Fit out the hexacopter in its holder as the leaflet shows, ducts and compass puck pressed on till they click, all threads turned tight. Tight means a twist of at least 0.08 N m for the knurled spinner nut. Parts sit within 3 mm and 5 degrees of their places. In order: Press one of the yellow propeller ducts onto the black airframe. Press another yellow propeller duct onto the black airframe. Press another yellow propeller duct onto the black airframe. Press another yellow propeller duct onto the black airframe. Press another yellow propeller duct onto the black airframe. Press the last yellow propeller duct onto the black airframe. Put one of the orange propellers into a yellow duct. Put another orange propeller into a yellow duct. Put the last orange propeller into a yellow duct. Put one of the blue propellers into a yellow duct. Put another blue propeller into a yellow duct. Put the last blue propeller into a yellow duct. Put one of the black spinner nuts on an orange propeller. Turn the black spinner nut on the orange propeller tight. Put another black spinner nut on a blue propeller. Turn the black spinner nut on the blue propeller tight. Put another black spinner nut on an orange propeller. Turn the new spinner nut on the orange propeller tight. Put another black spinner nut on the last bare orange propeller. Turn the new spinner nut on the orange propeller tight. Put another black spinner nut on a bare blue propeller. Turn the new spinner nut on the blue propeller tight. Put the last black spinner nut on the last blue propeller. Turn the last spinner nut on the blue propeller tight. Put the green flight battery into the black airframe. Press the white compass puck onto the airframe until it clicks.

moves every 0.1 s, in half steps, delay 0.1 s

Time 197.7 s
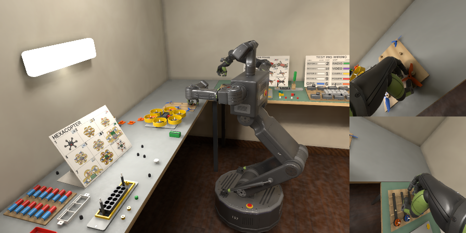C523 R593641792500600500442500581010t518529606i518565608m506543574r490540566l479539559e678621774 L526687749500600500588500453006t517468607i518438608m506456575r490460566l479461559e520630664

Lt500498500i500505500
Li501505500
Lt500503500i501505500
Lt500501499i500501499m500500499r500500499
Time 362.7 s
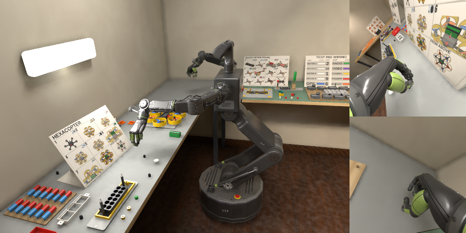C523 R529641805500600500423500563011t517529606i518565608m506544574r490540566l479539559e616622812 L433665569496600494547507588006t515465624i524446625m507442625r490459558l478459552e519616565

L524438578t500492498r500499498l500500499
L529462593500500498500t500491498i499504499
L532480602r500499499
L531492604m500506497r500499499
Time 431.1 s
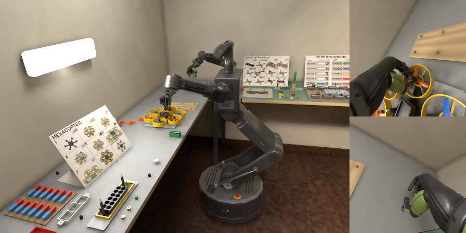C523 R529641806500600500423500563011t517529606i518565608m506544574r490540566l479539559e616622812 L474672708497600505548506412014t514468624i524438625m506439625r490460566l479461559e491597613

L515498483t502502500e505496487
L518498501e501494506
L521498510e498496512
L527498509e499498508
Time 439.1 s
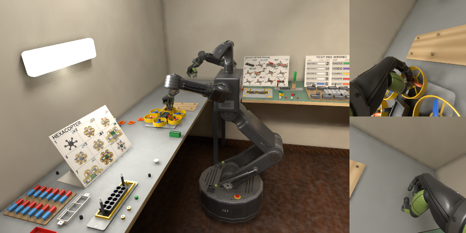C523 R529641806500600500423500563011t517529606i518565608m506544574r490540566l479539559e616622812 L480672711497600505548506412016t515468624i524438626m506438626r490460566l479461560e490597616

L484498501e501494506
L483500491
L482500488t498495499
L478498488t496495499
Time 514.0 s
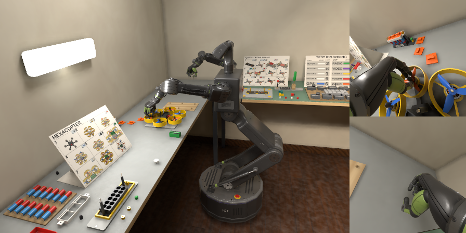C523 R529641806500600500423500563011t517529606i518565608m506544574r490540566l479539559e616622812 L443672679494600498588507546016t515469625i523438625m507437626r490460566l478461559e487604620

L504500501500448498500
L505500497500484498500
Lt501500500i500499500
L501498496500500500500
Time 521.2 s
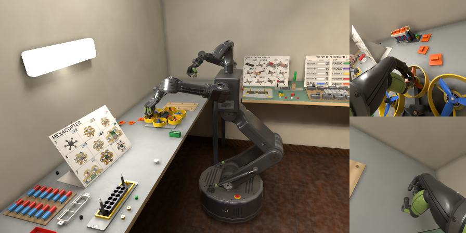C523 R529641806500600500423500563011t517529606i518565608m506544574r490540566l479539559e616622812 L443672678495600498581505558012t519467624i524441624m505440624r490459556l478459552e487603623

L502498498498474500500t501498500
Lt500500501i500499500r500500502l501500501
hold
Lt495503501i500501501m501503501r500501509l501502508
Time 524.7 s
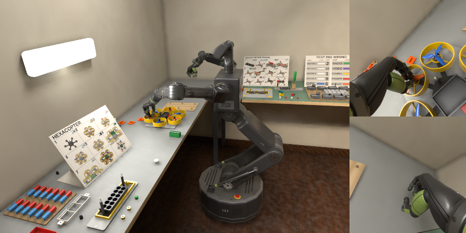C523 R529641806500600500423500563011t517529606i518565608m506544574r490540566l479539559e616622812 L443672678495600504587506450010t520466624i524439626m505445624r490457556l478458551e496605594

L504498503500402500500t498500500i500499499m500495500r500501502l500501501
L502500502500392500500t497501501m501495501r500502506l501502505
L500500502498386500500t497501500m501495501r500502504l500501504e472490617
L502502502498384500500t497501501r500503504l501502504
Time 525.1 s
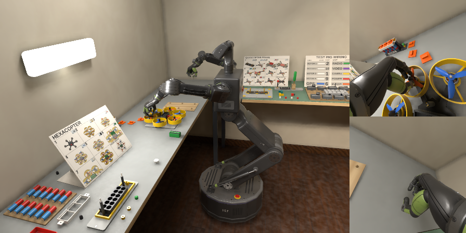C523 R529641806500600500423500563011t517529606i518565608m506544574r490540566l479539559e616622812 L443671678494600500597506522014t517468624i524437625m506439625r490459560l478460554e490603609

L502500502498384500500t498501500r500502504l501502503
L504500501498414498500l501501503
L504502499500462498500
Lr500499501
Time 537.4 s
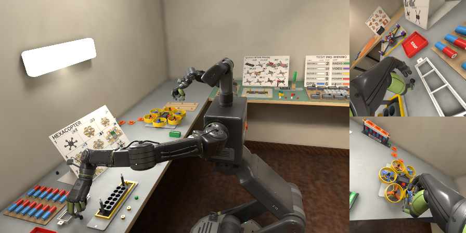C523 R497641657500600500422500563011t517529606i518565608m506544574r490540566l479539559e583622663 L389678452497600494536507593023t515472624i524434626m506434625r490460566l478461559e464613442

hold
hold
L503510496
L503522494
L503526494
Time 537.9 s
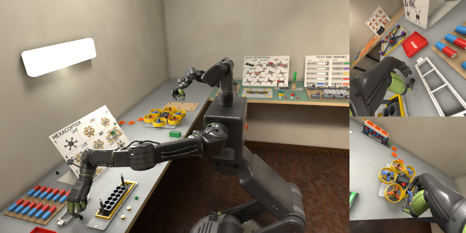C523 R497641657500600500422500563011t517529606i518565608m506544574r490540566l479539559e583622663 L389679452497600494536507593023t515472624i524434626m506434625r490460566l478461559e464613441

L502520498
L502512500
hold
L502502498
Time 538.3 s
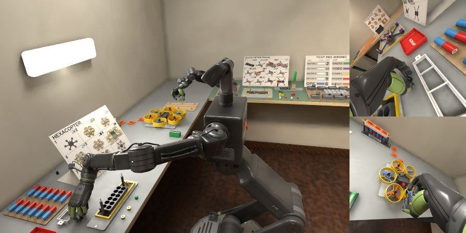C523 R497641657500600500422500563011t517529606i518565608m506544574r490540566l479539559e583622663 L389684452497600494536507593022t515471624i524434626m506434625r490460566l478461559e464615442

hold
Lt500502500
hold
L502500498t500497500i500506500m500505500
hold
L502500498498500500500i500506499m500505500
Lt500496500i500506500m500505500
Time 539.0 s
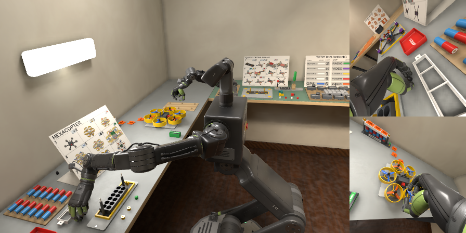C523 R497641657500600500422500563011t517529606i518565608m506544574r490540566l479539559e583622663 L389684452497600494536507593017t515470624i524438626m506438625r490460566l478461559e464615441

L500498498i500505500m500505500
Lt500496500i500505500m500505500
Lt500496500i500506500m500505500
L502500498t500499499i499502499m500501499
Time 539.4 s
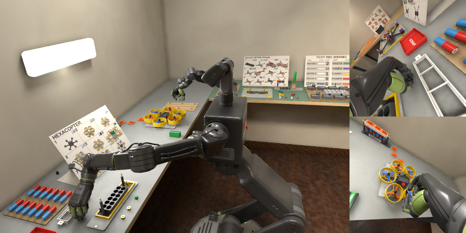C523 R497641657500600500422500563011t517529606i518565608m506544574r490540566l479539559e583622663 L389684451498600493536507593009t515467624i524444626m506443626r490460566l478461559e464615442

Lt500494498i499502498m500502498r500500499l501500499
Lt501490497i499503498m500504498r500500497l501500497
hold
Li499504498m499504498r500500497l501500497
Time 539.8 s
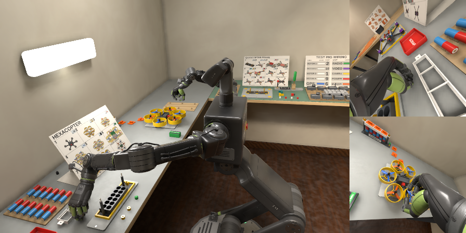C523 R497641657500600500422500563011t517529606i518565608m506544574r490540566l479539559e583622663 L389684451498600493536507593006t515466624i524446625m507444625r490460565l479461558e464615442

Li498505498m499505497r500500497
Lr500500497l500500498
hold
L502494498m500504499r500500497l500500498
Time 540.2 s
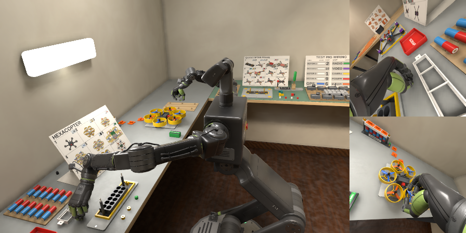C523 R497641657500600500422500563011t517529606i518565608m506544574r490540566l479539559e583622663 L389684451498600493536507593005t515465624i523446625m506445624r490460561l479461555e464615442

L502474500
L500448502
L502422502500504500500t500491497r500499498l500499499
L505406505500508500500
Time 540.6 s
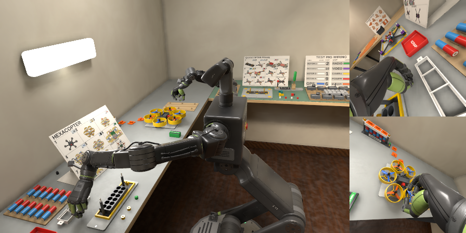C523 R497641656500600500422500563011t517529606i518565608m506544574r490540566l479539559e583622663 L389678451498600493536507593005t515465624i523446625m506445625r491460558l479461553e464613441

L513402519500510500500
L522408537500508500500r499499499l500499499
L532426559500508500500
L543446577500510500500
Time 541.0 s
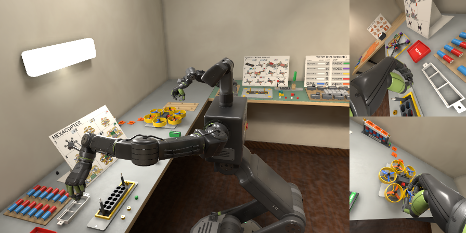C523 R497641656500600500422500563011t517529606i518565608m506544574r490540566l479539559e583622663 L392658456497600493541507591005t515465624i523446625m506445625r490459557l478460552e467605439

L549470585500510498500r500498499l500499499
L551486589500510498500e493478525
L552496591500508500500e490478531
L552498589500508500500
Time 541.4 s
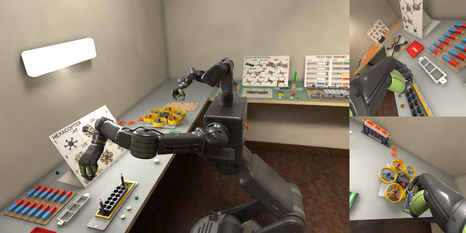C523 R497641657500600500422500563011t517529606i518565608m506544574r490540566l479539559e583622663 L402651474497600493548507587005t515465624i523446625m506445625r490457556l478458551e467600443

L552498591502510498500
L550498591502510498500e486476550
L550498591500508500500e491464559
L552498591500508500500e490468565
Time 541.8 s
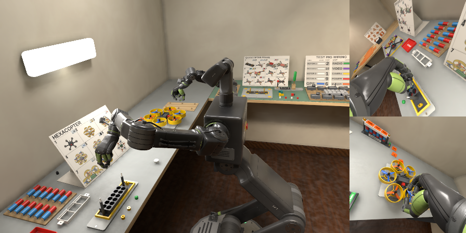C523 R497641657500600500422500563011t517529606i518565608m506544574r490540566l479539559e583622663 L413651495496600494554507584005t515465624i523446625m506445625r490457556l478458550e464596452

L552498591500510498500e495464570
L552496591502510498500e497468573
L552496589502508500500e502468576
L552498589500508500500e507468583
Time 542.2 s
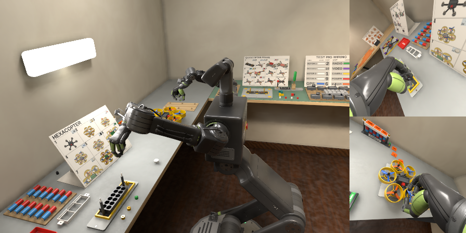C523 R497641657500600500422500563011t517529606i518565608m506544574r490540566l479539559e583622663 L424650516496600494560507580005t515465624i523446625m506445625r490457556l478458550e463588467

L551498589500510500500e507478581
L551498589502510498500e508488579
L548498582502508498500e519480581
L544498578500508500500e524480578
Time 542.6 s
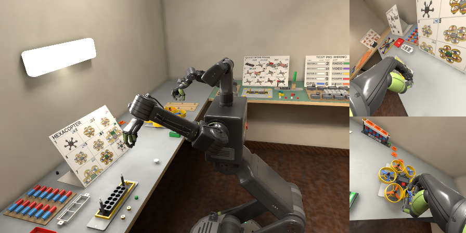C523 R497641657500600500422500563011t517529606i518565608m506544574r490540566l479539559e583622663 L435650536495600494565507575005t515465624i523446625m506445625r490457556l478458550e464583485

L535496562500506500500i500504499m500505497e517492562
L526498544502504500500
L513500519
hold
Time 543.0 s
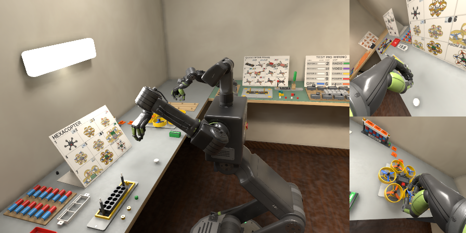C523 R497641657500600500422500563011t517529606i518565608m506544574r490540566l479539559e583622663 L443650551495600494569508572005t515465624i524446625m506445625r490457556l478458550e468581499

hold
hold
hold
hold
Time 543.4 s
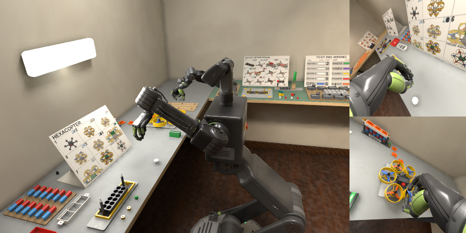C523 R497641657500600500422500563011t517529606i518565608m506544574r490540566l479539559e583622663 L443650551495600495569507572005t515465624i524446625m506445625r490457556l478458550e468581499

hold
L501498496
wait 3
B501499497
B504495490
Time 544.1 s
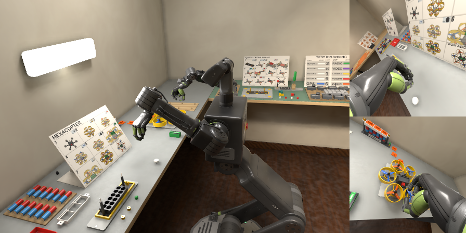C523 R497641657500600500422500563011t517529606i518565608m506544574r490540566l479539559e583622663 L443650551495600495569507572005t515465624i524446625m506445625r490457556l478458550e468581499

L500498498 B508490478
B512484466
B515479456
B518474447
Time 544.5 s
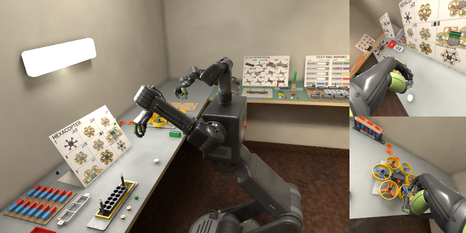C523 R503641665500600500426499568011t517529606i518565608m506544574r490540566l479539559e590622666 L443650562495600496573507568005t515465624i524446625m506445625r490457556l478458550e464581510

B520471440
B522468433
B524466428
B525464425
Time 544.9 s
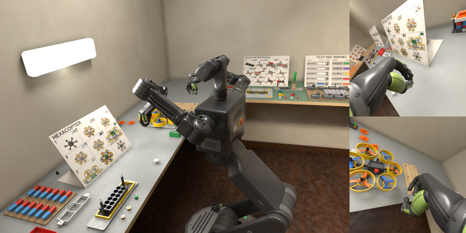C523 R525641688500600500440500580011t517529606i518565608m506544574r490540566l479539559e611622673 L447650598494600496584507553005t515465624i524446625m506445625r490457556l478458550e459581542

B525463424
B525463423
B524464425
B523466429
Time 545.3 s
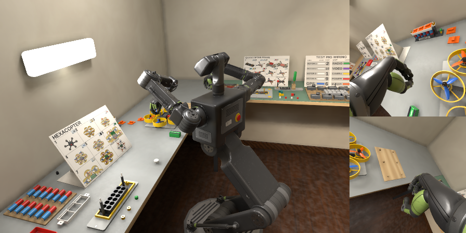C523 R558641711500600500460500592011t517529606i518565608m506544574r490540566l479539559e638622676 L462651642493600498594507532005t515465624i524446625m506445625r490457556l478458550e460581585

B521469436
B519473443
B517476450
B514481459
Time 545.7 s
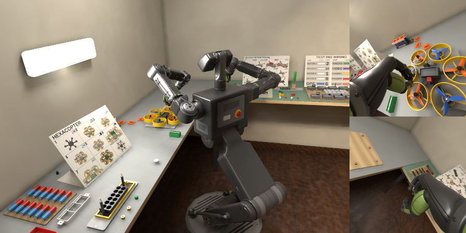C523 R591641724500600500480500598011t517529606i518565608m506544574r490540566l479539559e662622674 L483650675493600499599507513005t515465624i524446625m506445625r490457556l478458550e469581619

B510486471
B507492482
B503497492
hold
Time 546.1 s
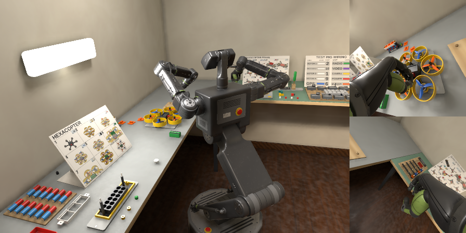C523 R608641728500600500489500599011t517529606i518565608m506544574r490540566l479539559e673622671 L495650690493600500600507503005t515465624i524446625m506445625r490457556l478458550e476580636

hold
hold
hold
hold
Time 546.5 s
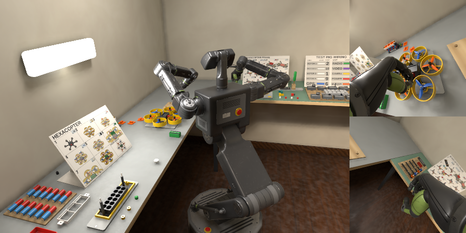C523 R607641727500600500489500599011t517529606i518565608m506544574r490540566l479539559e673622671 L495650690493600500600507503005t515465624i524446625m506445625r490457556l478458550e476581636

hold
hold
hold
L501518496
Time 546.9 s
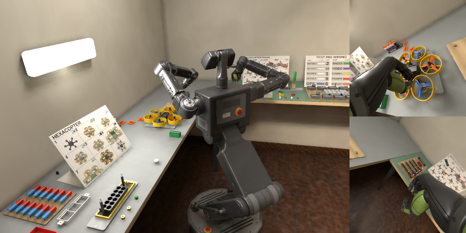C523 R608641727500600500490500599011t517529606i518565608m506544574r490540566l479539559e673622671 L495650690493600500600507503005t515465624i524446625m506445625r490457556l478458550e476581636

L501540494
L501558492
L501562494t502492498i498505498m499504499
L501554494
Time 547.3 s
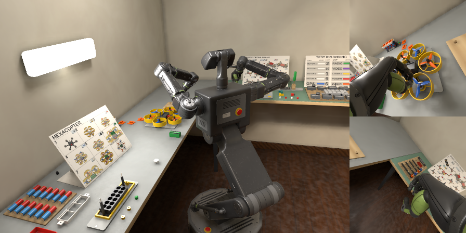C523 R608641727500600500489500599011t517529606i518565608m506544574r490540566l479539559e673622671 L495658689493600500600507503004t515465624i524445626m506445624r490457556l478458550e475584638

L501538496
L500520498
hold
hold
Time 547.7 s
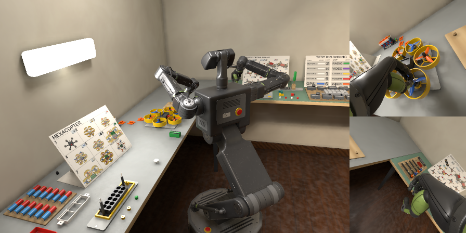C523 R608641727500600500489500599011t517529606i518565608m506544574r490540566l479539559e673622671 L496668689493600500600507503004t516465624i524445625m505446625r490457556l478458550e476589642

hold
L501502496
L501506494
L501506494t500492498i499506498
L501504496
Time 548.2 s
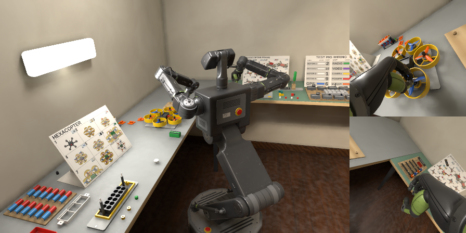C523 R608641727500600500489500599011t517529606i518565608m506544574r490540566l479539559e673622671 L496669689493600500600507503004t516465624i524445625m505446625r490457556l478458550e476589642

L500504498
L498506498
L498506498
L498504498
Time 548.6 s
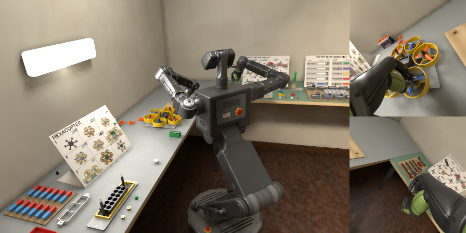C523 R608641727500600500489500599011t517529606i518565608m506544574r490540566l479539559e673622671 L496670689493600500600507503004t515465624i524446625m505446625r490457556l478458550e476590642

L498502498
hold
hold
L499500496498548498500
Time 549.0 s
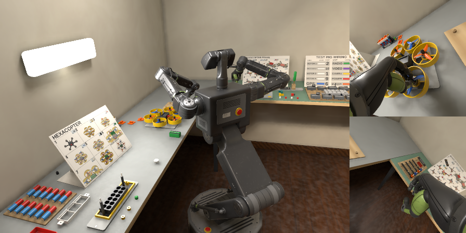C523 R608641727500600500489500599011t517529606i518565608m506544574r490540566l479539559e673622671 L496671689493600500600507503004t515465624i524446625m505446625r490457556l478458550e476591643

L497500495498598498500e431494455
L497498493500614498500
L497498493500614498500
L497500495500616498500
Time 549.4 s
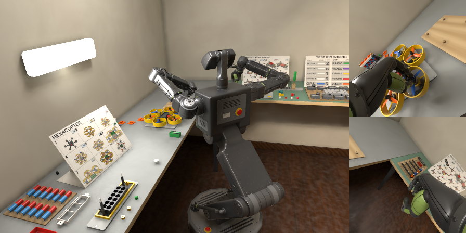C523 R608641727500600500489500599011t517529606i518565608m506544574r490540566l479539559e673622671 L496671689495600503585506448004t516465624i524446625m505446625r490457556l478458550e464589634

L497500493500614498500
R500498498 L497498493500604500500e434514418
L497498495500590500500
L497498495500572498500t498494498i498508497m501503498
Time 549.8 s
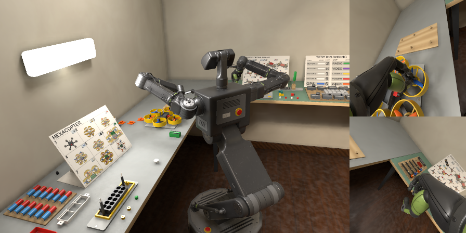C523 R607641727500600500489500599011t517529606i518565608m506544574r490540566l479539559e673622671 L496671688499600505518505402004t516464624i524444626m505445625r490457556l478458550e447592616

L497498495502540498500
hold
hold
L498498498500500500500
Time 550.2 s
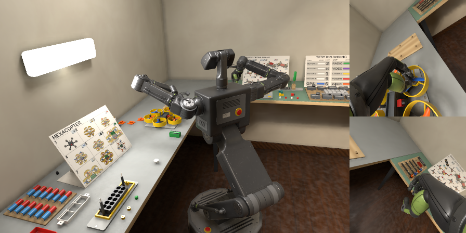C523 R608641727500600500489500599011t517529606i518565608m506544574r490540566l479539559e673622671 L496671688501600506483506402004t515464624i525445626m507444625r490457556l478458550e443593610

hold
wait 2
Lt500494498
Lt500497499i499503499m500502499
L499498496498498500500t500501500i500499500m500499500e496508499
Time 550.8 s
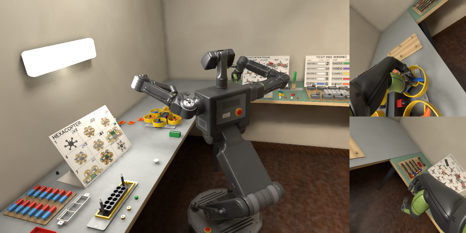C523 R608641727500600500489500599011t517529606i518565608m506544574r490540566l479539559e673622671 L496671688501600507483507402005t515464624i525445626m507444625r490457556l478458550e443593610

L497498495t500502500i500498500m500498500
Lt500505500i500496500m500496500
L498498498t500503500
L498498498500498498500t500501500
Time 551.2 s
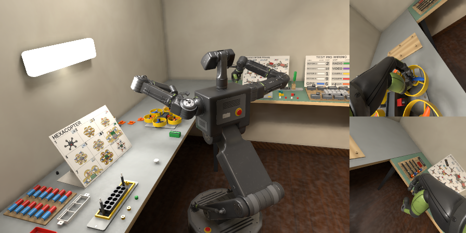C523 R607641727500600500489500599011t517529606i518565608m506544574r490540566l479539559e673623671 L495671688501600506483506402012t515467624i525440626m507440626r490457556l478458550e442594609

hold
hold
L506498501e500508508
L518498503e503510517
